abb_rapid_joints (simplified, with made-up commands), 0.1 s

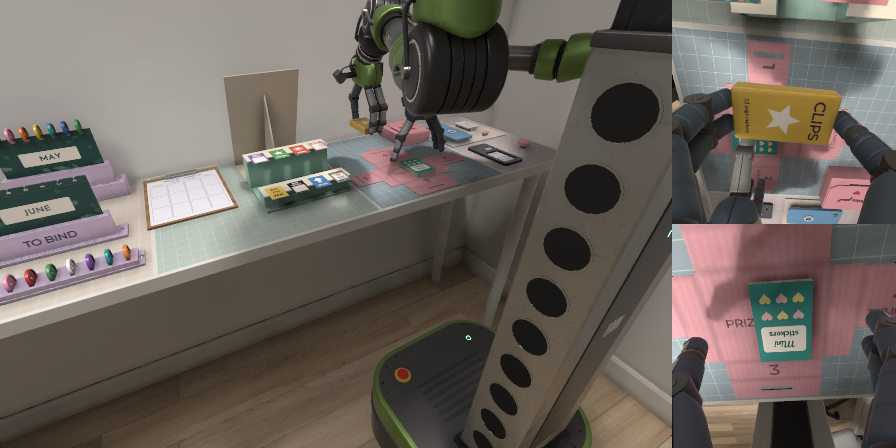R joints -24 -11 100 37 -74 110, 365 -23 856, 0 0 -100, -2 -100 0, 126, tips 0 -75 145, 12 74 147, -12 74 147. L joints -22 -15 119 -13 -65 -160, 412 112 943, 0 0 -100, 100 -5 0, 79, tips 0 49 145, 12 -47 146, -12 -47 146. Torso joints 754. Base. Camera -304 576 1199, 74 -39 -55, -48 -88 -3
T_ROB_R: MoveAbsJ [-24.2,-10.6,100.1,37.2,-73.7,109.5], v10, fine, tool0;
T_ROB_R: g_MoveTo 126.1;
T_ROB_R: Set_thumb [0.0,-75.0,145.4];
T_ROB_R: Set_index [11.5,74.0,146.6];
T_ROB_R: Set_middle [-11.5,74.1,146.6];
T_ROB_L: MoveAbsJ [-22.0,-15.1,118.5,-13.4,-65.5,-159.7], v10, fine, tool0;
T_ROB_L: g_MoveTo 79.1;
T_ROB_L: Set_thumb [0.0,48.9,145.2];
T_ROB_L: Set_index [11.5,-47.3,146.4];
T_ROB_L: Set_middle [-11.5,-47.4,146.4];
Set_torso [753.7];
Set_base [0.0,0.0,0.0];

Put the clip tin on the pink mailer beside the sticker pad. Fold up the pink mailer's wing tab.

T_ROB_R: MoveAbsJ [-19.6,-6.0,96.7,37.8,-88.4,93.3], v200, fine, tool0;
T_ROB_R: g_MoveTo 121.9;
T_ROB_R: Set_thumb [0.0,-70.0,145.4];
T_ROB_R: Set_index [11.5,69.0,146.5];
T_ROB_R: Set_middle [-11.5,69.1,146.5];
T_ROB_L: g_MoveTo 64.5;
T_ROB_L: Set_thumb [0.0,37.1,144.4];
T_ROB_L: Set_index [11.5,-36.9,146.3];
T_ROB_L: Set_middle [-11.5,-37.0,146.3];
Set_base [0.0,0.2,0.0];
